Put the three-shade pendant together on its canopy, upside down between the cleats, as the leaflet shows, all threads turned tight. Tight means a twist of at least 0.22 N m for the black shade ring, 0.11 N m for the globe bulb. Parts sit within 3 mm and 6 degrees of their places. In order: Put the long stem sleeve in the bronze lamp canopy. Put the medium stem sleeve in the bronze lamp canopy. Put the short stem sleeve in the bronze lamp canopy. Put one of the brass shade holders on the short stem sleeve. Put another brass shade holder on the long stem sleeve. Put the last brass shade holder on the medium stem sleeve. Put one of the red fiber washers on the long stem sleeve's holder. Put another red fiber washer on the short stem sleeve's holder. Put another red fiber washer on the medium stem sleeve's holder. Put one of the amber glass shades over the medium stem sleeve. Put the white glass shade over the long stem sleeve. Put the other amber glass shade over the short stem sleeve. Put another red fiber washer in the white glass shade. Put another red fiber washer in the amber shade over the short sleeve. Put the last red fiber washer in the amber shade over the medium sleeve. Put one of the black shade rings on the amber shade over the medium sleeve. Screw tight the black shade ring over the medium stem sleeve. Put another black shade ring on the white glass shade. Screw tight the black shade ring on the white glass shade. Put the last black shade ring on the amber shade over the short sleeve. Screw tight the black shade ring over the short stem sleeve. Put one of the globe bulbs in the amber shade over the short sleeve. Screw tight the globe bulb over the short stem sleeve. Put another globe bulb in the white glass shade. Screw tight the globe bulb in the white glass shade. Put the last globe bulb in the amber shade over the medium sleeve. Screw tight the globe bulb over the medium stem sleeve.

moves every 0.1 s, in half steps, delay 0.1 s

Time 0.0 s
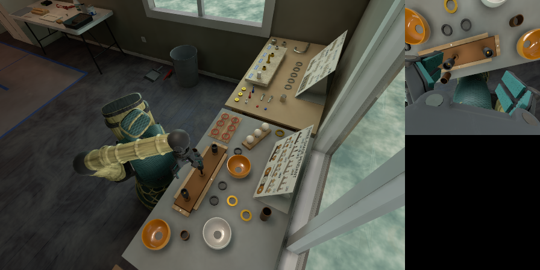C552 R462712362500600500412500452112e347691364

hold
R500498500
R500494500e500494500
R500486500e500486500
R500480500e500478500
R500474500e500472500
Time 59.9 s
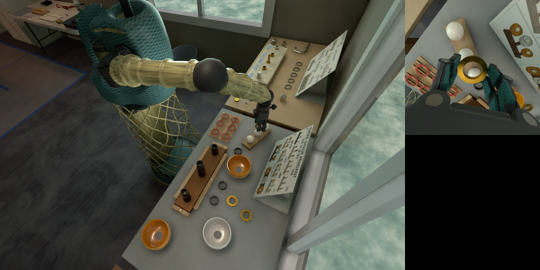C552 R560743445501600500502500400058e496603389

R375492461e452448453
R375494459e454452459
R375496459e455456463
R375500459e457462466
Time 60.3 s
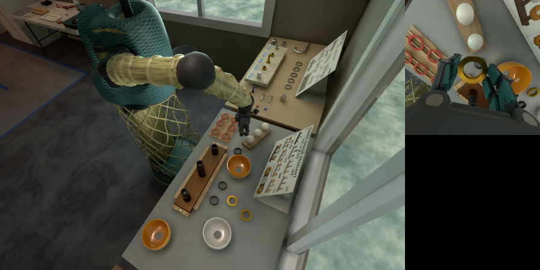C552 R534741437501600500502500400058e486591379

R375504461e457470466
R375510461e458480462
R379518462e460496458
R393530465e468516457
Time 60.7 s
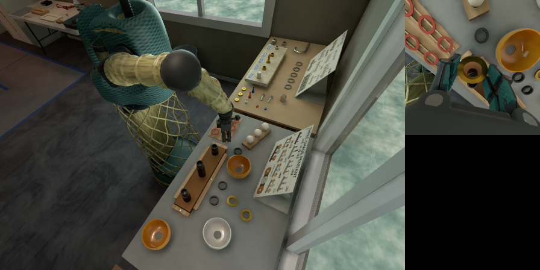C552 R507742429501600501502501400058e476584371

R410540471e476534459
R441542482e489542471
R473538493e500540482
R490524499
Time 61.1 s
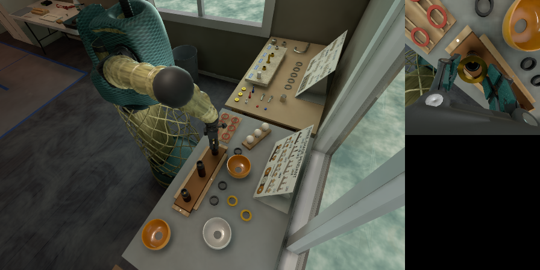C552 R491750423500600501502501400058e471590362

R498508502498500500500
R500498502
hold
hold
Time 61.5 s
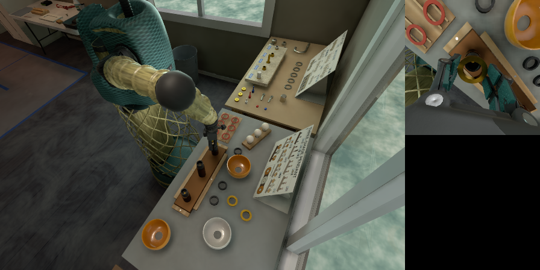C552 R490752423500600500502500400058e472593361

R500500500
R502504500
R508510503
R510512503
R506512501
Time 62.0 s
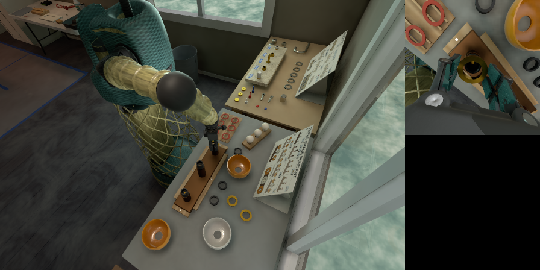C552 R491754424500600500502500400058e472594362

R502514500
R500520500
R500528500
R500536502
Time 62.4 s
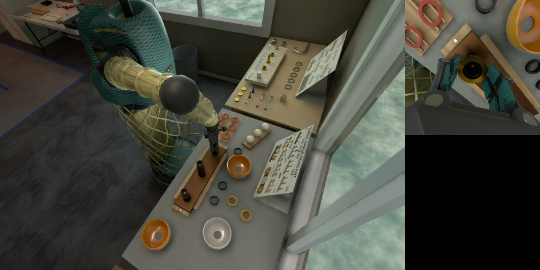C552 R492757424500600500502500400058e474597362

R500536500
R500528500
R500516500
hold
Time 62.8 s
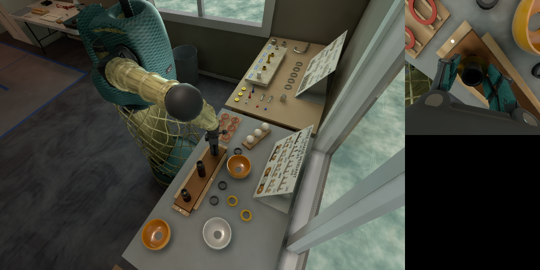C552 R492764424500600500502500400058e476604361

hold
R500502502500500500514
hold
R500500500
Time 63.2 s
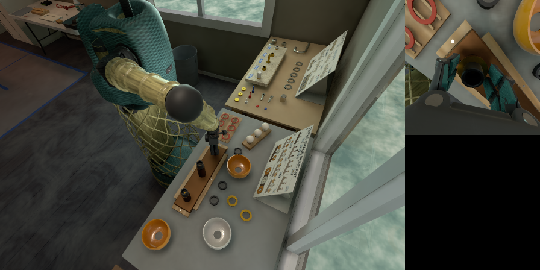C552 R492765424500600500502500400070e476605361

hold
R500494500
R500474500
R501450494
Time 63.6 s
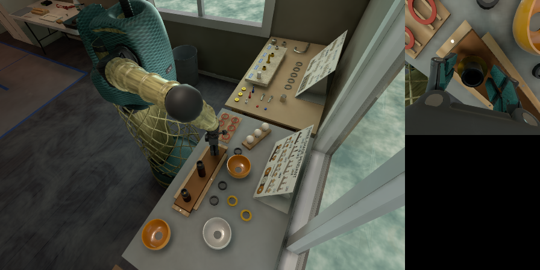C552 R492764424500600500502500400072e476605361

R506428479
R512420457500500500508
R519440428
R526470404500500502500e457448486
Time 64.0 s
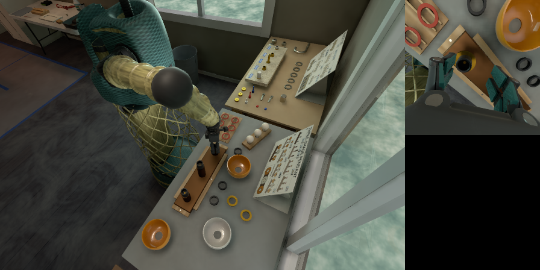C552 R494749417501600500502500400080e470590361

R531496387e462478478
R534510377e461496470
R532516379e460514462
R534518379e454528453
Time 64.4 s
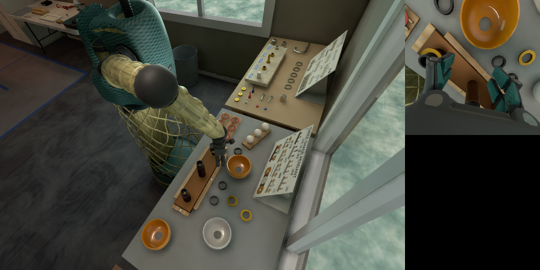C552 R500749393500600500502500400080e461583356

R534522379e455538451
R532528381e455548451
R534532383e460556456
R531542389e472562463
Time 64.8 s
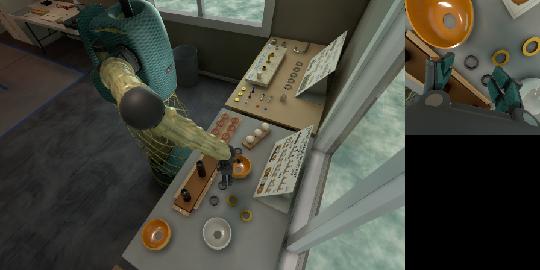C552 R507754367500600501502501400080e450592346

R527552406e485566472
R520560426
R512556457
R506542482
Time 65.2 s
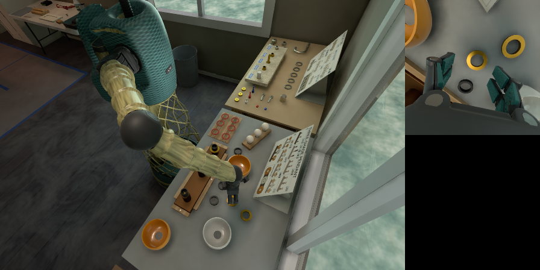C552 R512766348499600501502501400080e446606339

R504522498
hold
hold
hold
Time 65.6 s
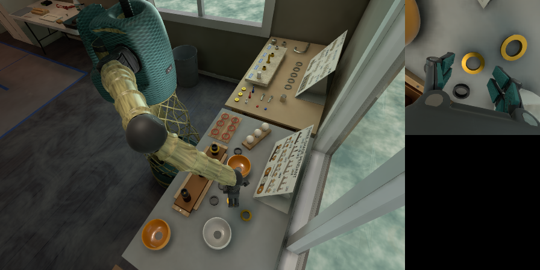C552 R513770347500600500502500400080e448611339

hold
hold
hold
R502498504
hold
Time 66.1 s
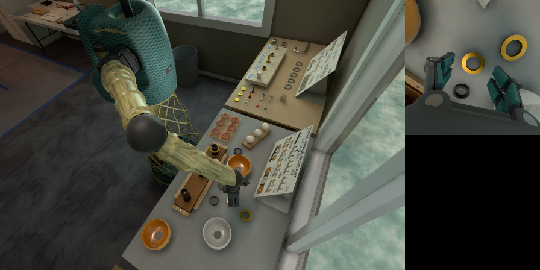C552 R513770347500600500502500400080e448611339

hold
hold
R498514500
R498530498
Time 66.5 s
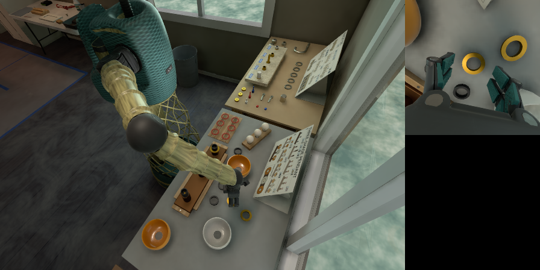C552 R513770347500600500502500400080e448611339

R498542498e506534499
R498542496
R498534498
R500524500
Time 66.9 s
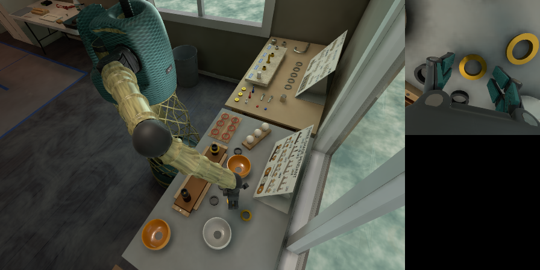C552 R512779346500600500502500400080e450617339

R500512502
R498504502500500500471
hold
hold
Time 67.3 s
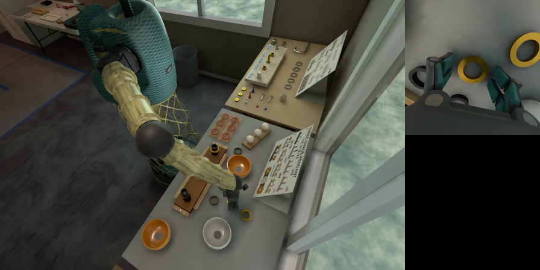C552 R512781346500600500502500400074e451620340

hold
hold
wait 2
R502498502500500500490
hold
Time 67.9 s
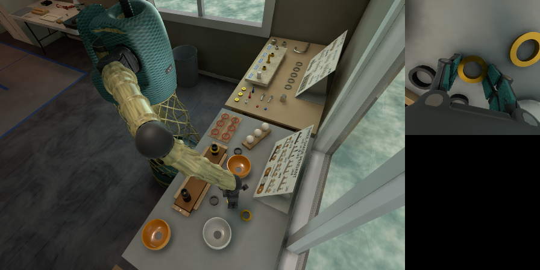C552 R512781346500600500502500400058e451620340

hold
hold
hold
hold
R496476504
